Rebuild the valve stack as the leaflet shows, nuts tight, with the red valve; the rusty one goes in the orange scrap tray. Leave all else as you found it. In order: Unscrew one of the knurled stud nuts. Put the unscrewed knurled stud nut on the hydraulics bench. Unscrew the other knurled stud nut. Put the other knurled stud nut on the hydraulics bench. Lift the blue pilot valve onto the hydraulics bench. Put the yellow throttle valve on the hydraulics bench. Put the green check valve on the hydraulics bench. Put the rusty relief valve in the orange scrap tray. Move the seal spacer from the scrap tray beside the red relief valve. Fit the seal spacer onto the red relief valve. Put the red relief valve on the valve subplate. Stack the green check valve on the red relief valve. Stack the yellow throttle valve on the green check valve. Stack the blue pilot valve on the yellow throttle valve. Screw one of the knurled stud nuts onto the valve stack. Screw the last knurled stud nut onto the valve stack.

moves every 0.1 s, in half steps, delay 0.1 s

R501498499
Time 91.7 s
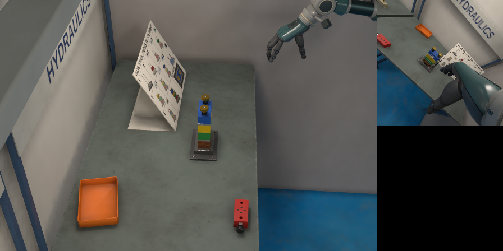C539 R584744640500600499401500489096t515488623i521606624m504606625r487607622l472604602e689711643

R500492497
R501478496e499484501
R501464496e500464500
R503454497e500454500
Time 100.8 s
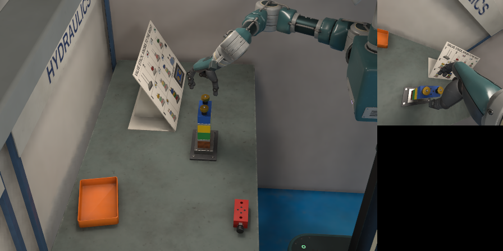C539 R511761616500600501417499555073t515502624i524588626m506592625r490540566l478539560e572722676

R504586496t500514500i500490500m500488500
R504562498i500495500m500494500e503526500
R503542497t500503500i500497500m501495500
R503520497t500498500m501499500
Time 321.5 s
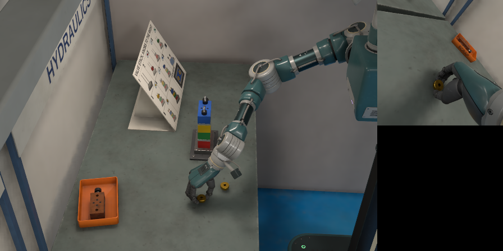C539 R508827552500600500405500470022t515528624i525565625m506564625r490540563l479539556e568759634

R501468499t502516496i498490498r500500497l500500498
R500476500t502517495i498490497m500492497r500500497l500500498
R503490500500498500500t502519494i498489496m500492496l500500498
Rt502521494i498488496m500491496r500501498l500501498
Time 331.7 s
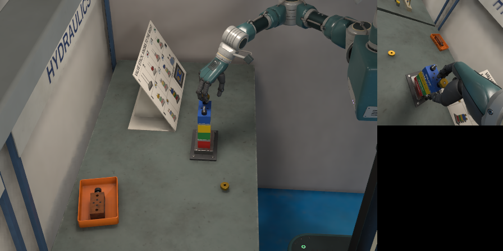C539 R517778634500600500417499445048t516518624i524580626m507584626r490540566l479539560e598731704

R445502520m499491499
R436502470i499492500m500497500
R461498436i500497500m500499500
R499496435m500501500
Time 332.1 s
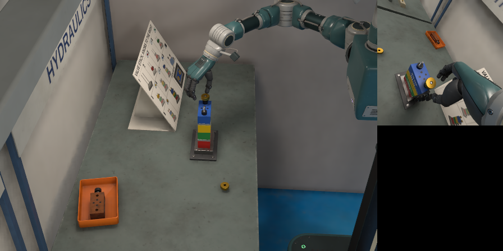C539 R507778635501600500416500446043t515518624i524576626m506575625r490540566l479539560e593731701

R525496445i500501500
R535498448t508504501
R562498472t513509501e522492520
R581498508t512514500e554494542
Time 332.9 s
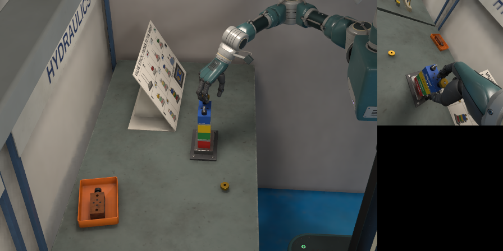C539 R518778632499600500417499445047t516519624i524577626m508584626r490540566l479539560e598730704

R445502520m498491499
R436502470i498492499m500497500
R462498434i499497500m501500500
R500498433m500501500
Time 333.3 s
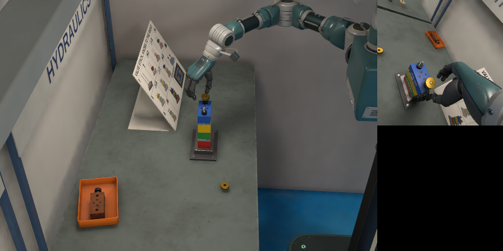C539 R507778635501600500416500446043t515518624i524576625m506575625r490540566l479539560e593731701

R525496445i500501500m500501500
R535496448
R562498472t513509501
R581498508t512514500e557490545
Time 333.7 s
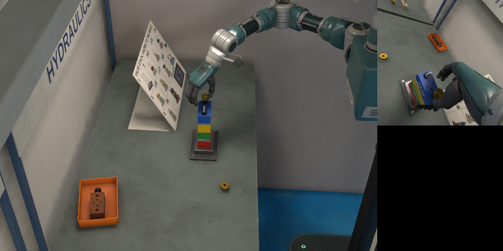C539 R511778625500600500416500445051t511510624i523576625m506576625r490540566l479539560e589731698

R551500548t503505500e558494543
R501500562t498500500e534494525
R470504564
R464504567
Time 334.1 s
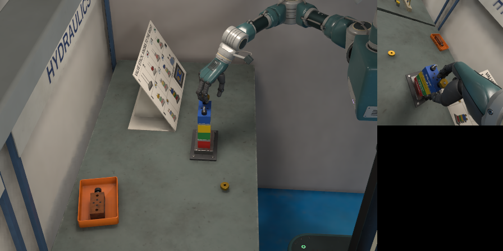C539 R518778632499600500417499445047t516519624i523577625m508583626r490540566l479539560e598730704

R482502548t499499500i499497500m498491499
R497500521i498491500m499497500
R504496501i499493500m500499500
Rm500501500
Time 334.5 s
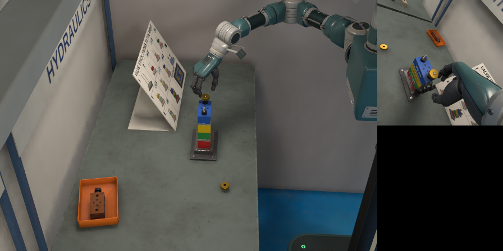C539 R515778641500600500416500446043t515517624i523576626m506575625r490540566l479539560e600730706

hold
Ri501499500m500501500
R483500483
R452500455i501501500
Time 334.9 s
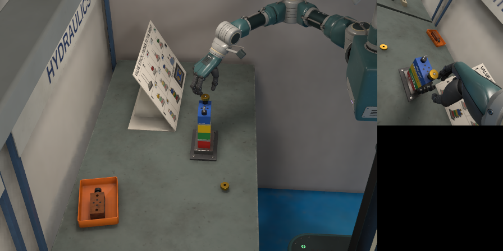C539 R514778641500600500416500446043t515517624i523573625m506576625r490540566l479539560e600730705

R448500435
R480498435i500502500
R516498445i500502500
R529496446t505505500
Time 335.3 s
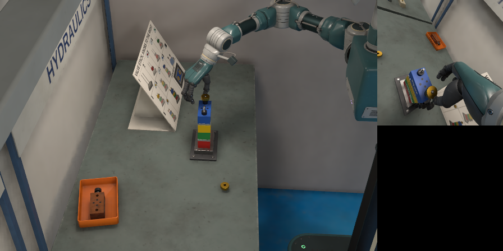C539 R507779630500600501416501446049t507512624i524575626m506576625r490540566l479539560e590731698

R547498459t512507501
R577498488t515513501e542492534
R571500528t508511500
R528500556t500502500
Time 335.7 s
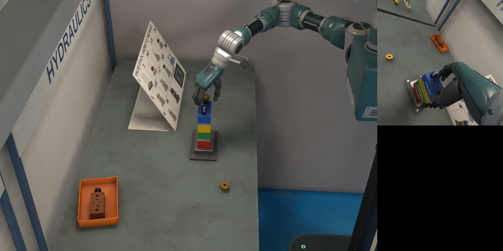C539 R518778625500600501416500445043t517518625i524576626m506576625r490540566l479539560e592730700

R484500566t497499500
R464500567t497498500
R454502542m498491499
R437502495
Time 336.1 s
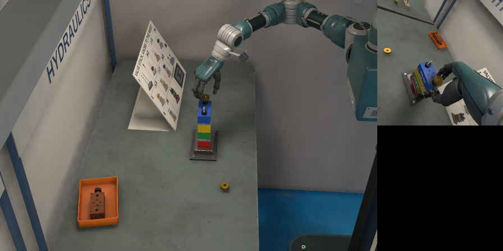C539 R515778637500600500417500445047t515518624i525583626m506578626r490540566l479539560e598730704

R446500449i499494500m500499500
R482498433i500499500
R516498439
R528496444e487498488
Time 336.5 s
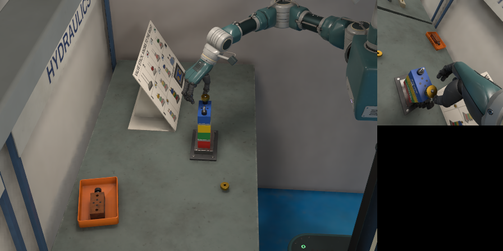C539 R507779631500600501416501446047t508514624i524576626m506576625r490540566l479539560e590731698

R546496458t511506501e503496503
R577498488t515512501e540494533
R571500528t509512500
R529500558t501502500
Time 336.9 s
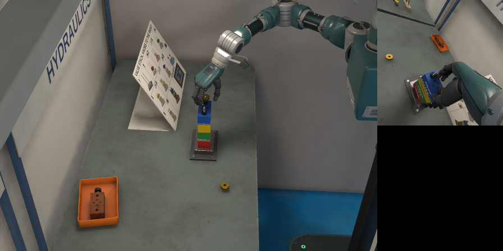C539 R518779625500600501416500445043t517518625i524576626m506576625r490540566l479539560e592730700

R483500565t497499500
R464502567
R453504544t498498500
R437502495m499495499
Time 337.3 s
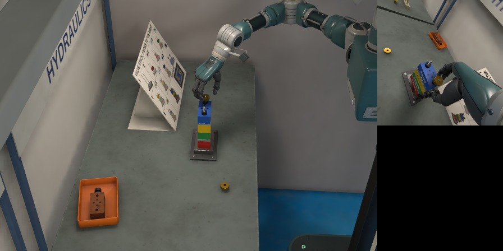C539 R515778637500600500417500445047t516518625i526583626m506578626r490540566l479539560e598730704

R447500448i498494500m500499500
R482496433i500499500e457494467
R516498439
R526496443t504503500m500501500
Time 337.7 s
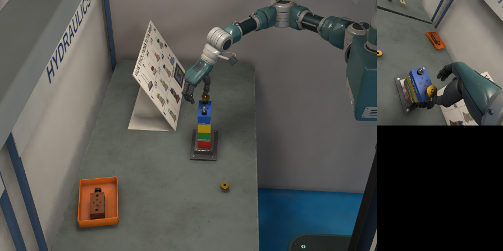C539 R507779631500600501416501446047t508513624i524576626m506576625r490540566l479539560e590730699

R546496458t511507501
R576498490t513513501
R571500531t507511500
R528500556t500502500
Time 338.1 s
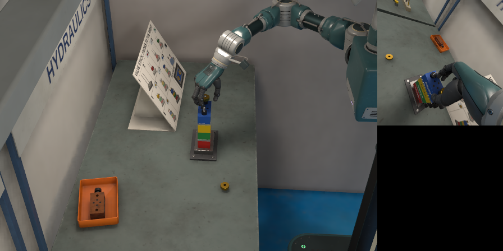C539 R519779627500600501416500445043t518519625i524576626m506577625r490540566l479539560e595730703

R483500565t498499500
R464502567t497498500
R452502545m498491499e496498496
R433502497i497495499m499492498e453494466
